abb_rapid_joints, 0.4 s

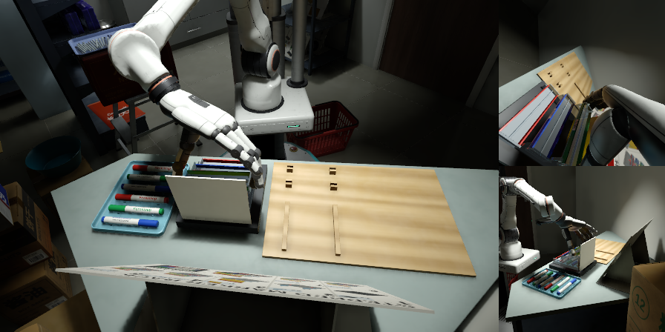R joints 28 17 89 22 87 -154, 648 -134 117, 38 -3 -92, 19 98 5, 136, tips -2 -17 171, 32 156 174, 6 152 178, -20 169 166, -52 171 125. Torso joints 340. Base. Camera 1128 -48 593, -73 -2 -69, 4 100 -7
MoveAbsJ [28.5,17.4,88.7,21.9,86.7,-153.8], vmax, fine, tool0;
g_MoveTo 136.3;
Set_thumb [-2.0,-17.3,170.6];
Set_index [31.7,155.8,173.6];
Set_middle [5.5,152.1,178.2];
Set_ring [-19.9,168.5,166.1];
Set_little [-51.7,171.3,125.4];
Set_torso [340.3];
Set_base [0.0,0.0,0.0];

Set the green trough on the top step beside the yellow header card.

MoveAbsJ [27.8,16.9,89.5,21.3,84.9,-153.1], vmax, fine, tool0;
g_MoveTo 134.7;
Set_thumb [-2.0,-6.1,173.8];
Set_index [31.1,151.3,175.3];
Set_middle [5.2,146.3,179.2];
Set_base [0.0,-0.1,0.0];
